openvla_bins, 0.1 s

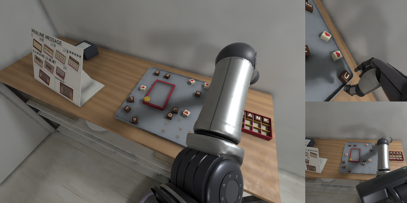R 390 -80 785, -1 58 82, 12 -81 57, 28, tips 13 12 104, 12 67 105, 5 36 62, -8 34 55. Base. Head -46 52. Camera 1425, 0 -62 -78

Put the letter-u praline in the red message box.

127 128 131 127 127 127 86 128 128 128 128 128 128 128 128 128 128 128 128 128 128 128 128 128
